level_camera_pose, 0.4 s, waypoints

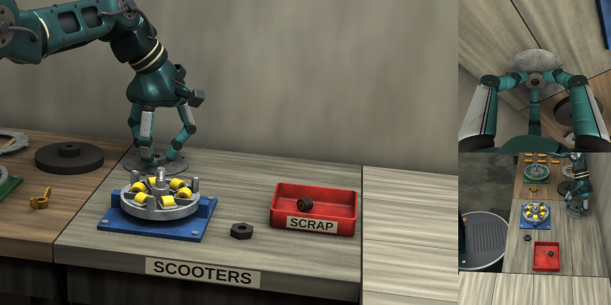R -97 472 1176, 0 100 0, -96 0 -28, 30, tips 0 -23 151, 21 12 151, -20 11 151. Base. Camera 489, 2 37 93, 100 -5 0
R476618544500600500404500472030t500500500i500500500m500500500 B500500500

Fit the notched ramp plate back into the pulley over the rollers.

R476612540500600500404500472015t500510496i484491492m514492493
